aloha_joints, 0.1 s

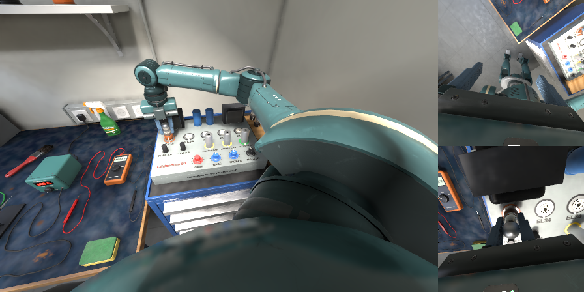R joints 84 46 -79 84 85 -96 72, 528 -272 102, 1 0 -100, -57 -82 0, 28. L joints 162 21 -125 74 -28 110 -137, 360 142 490, 0 0 -100, 0 -100 0, 110. Torso joints 484. Base. Head -49 44. Camera 82 -62 456, 46 -54 -70, -76 -65 0
[2.831, 0.359, -2.180, 1.286, -0.491, 1.924, -2.392, 1.00, 1.470, 0.803, -1.383, 1.472, 1.485, -1.674, 1.259, 0.26, 0.484, 0.000, 0.000, 0.000, -0.863, 0.775]

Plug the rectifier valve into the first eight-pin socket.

[2.830, 0.358, -2.180, 1.283, -0.491, 1.924, -2.393, 1.00, 1.466, 0.803, -1.385, 1.471, 1.483, -1.670, 1.258, 0.00, 0.484, 0.000, 0.000, 0.000, -0.860, 0.774]
